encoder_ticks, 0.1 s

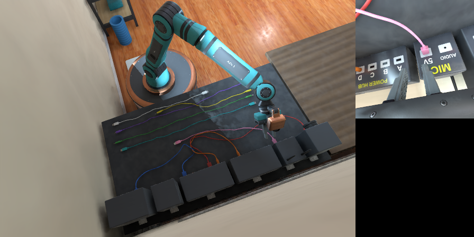R joints -55 18 92 -51 39 73, 663 666 92, 74 19 -65, -25 97 0, 28. Camera 1003 342 1133, -38 -11 -92, -3 99 -11
1423,2255,3099,1464,2495,2874,28

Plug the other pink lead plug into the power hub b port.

1432,2232,3125,1432,2585,2977,28
